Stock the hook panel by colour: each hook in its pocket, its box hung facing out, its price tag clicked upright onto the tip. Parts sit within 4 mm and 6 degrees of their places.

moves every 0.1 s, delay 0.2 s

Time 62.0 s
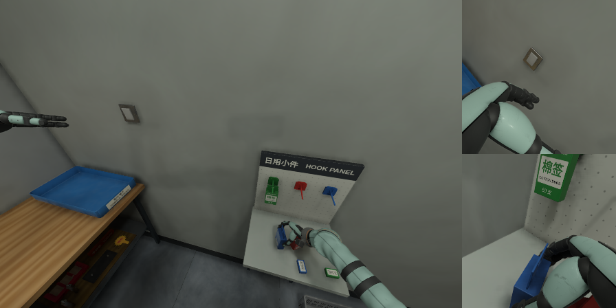C535 R557671339450587501502500600056t513504605i518573605m503574606e597618246 L406532326584525547553470421080t513510603i518411604m503411605e369562231

Ri500498500m500498500
Rt500505500i500495500m500495500
Ri500495500m500495500
Ri500495500m500495500
Rt500501500i500499500m500499500
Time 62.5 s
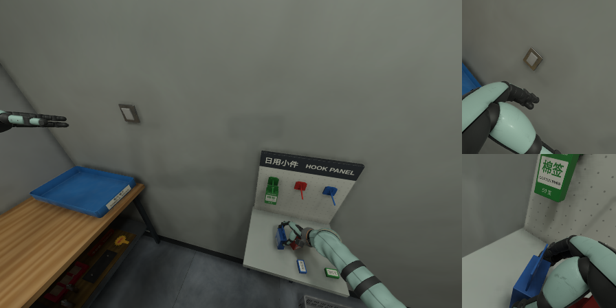C535 R556671339450587501502500600052t513506605i518570605m503571606e597618246 L406532326584525547553470421080t513510603i518411604m503411605e369562231

Rt500504500i500498500
Ri500499500
Rt500505500i500498500m500499499
hold
hold
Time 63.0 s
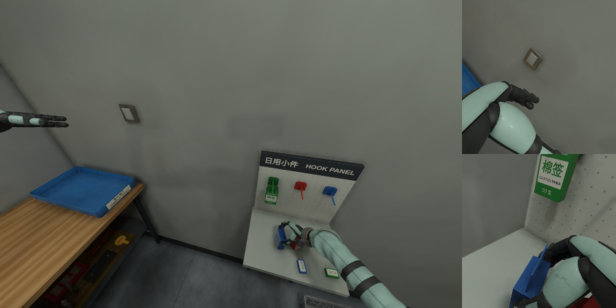C535 R556671339450587501502500600051t513506604i518569605m503570606e597618246 L406532326584525547553470421080t513510603i518411604m503411605e369562231

R501487500
R501475500
R501471499
R500471499
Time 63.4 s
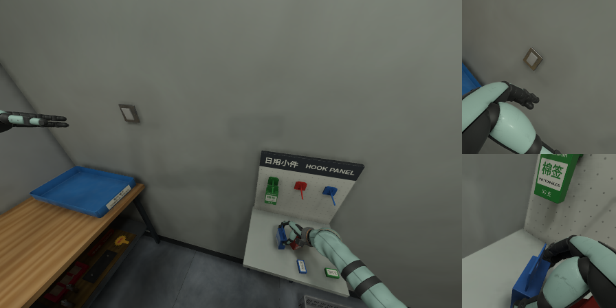C535 R556667339450587501502500600051t513507604i518570605m503570605e598617245 L406532326584525547553469421080t513510603i518411604m503411605e369562231

R501471499
R501471499
R503466498500502501500
R507461495500506501500
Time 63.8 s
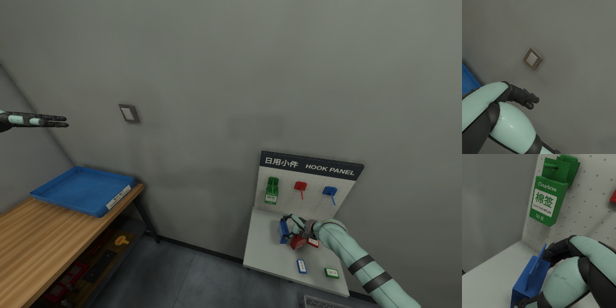C535 R556655339450587501502500600051t513507604i518570605m503570605e602614245 L406532326584525547553470421080t513510603i518411604m503411605e369562231

R513462491500513500500
R518466488500520500500e505503483
R523473486500526500500
R526481485500529501500
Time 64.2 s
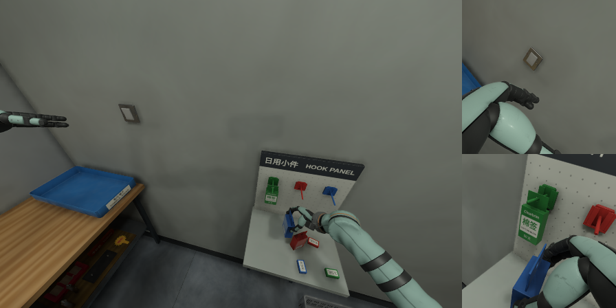C535 R561639336451587509517500599051t513507604i518570605m503570605e607613241 L406532326584525547553469421080t513510603i518411604m503411605e369562231

R528488487500531501500
R528493489500532500500
R527497492499532500500
R527500494499532500500
